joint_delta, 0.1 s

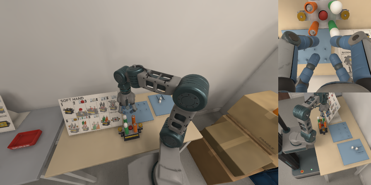R joints 23 -70 -6 109 -1 77 3, 413 158 256, 0 1 -100, 70 72 1, 38, tips 0 -28 157, 28 0 157, 0 28 158, -28 0 158. Torso joints 588. Base. Camera 22 150 747, 74 -13 -67, -17 -99 0

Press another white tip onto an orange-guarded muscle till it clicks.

R549535514508506480442501t500499500i501500500m500500500r500500500 B500500500
